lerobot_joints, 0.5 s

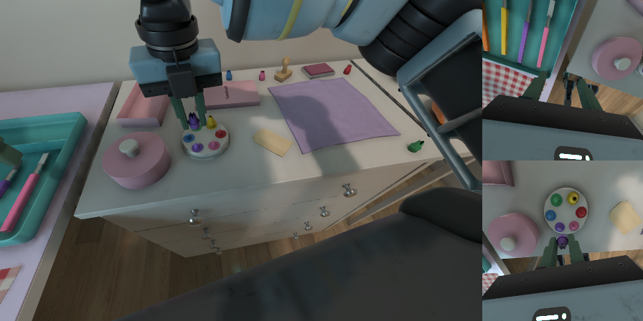R joints 138 15 -82 93 102 -100 81, 493 -15 918, 1 1 -100, -1 -100 -1, 22. L joints 145 54 -81 113 -70 107 -117, 453 260 958, 1 0 -100, 0 -100 0, 60. Torso joints 253. Base. Head -18 55. Camera 228 -22 1142, 55 -18 -82, -31 -95 0
{"right_j1.pos": 138.3, "right_j2.pos": 15.0, "right_j3.pos": -81.6, "right_j4.pos": 93.0, "right_j5.pos": 102.2, "right_j6.pos": -99.9, "right_j7.pos": 80.5, "right_grip.pos": 20, "left_j1.pos": 145.3, "left_j2.pos": 54.3, "left_j3.pos": -81.4, "left_j4.pos": 113.3, "left_j5.pos": -70.1, "left_j6.pos": 107.2, "left_j7.pos": -117.0, "left_grip.pos": 55, "t1.pos": 253.2, "forward.pos": 0.0, "left.pos": 0.0, "turn_left.pos": 0.0, "pan.pos": -18.0, "tilt.pos": 55.0}

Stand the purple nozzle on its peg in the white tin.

{"right_j1.pos": 136.1, "right_j2.pos": 14.2, "right_j3.pos": -83.4, "right_j4.pos": 93.4, "right_j5.pos": 99.8, "right_j6.pos": -97.3, "right_j7.pos": 81.0, "right_grip.pos": 17, "left_j1.pos": 145.5, "left_j2.pos": 54.3, "left_j3.pos": -81.3, "left_j4.pos": 113.2, "left_j5.pos": -69.9, "left_j6.pos": 107.3, "left_j7.pos": -117.0, "left_grip.pos": 55, "t1.pos": 251.7, "forward.pos": 0.0, "left.pos": 0.0, "turn_left.pos": 0.0, "pan.pos": -18.0, "tilt.pos": 55.0}
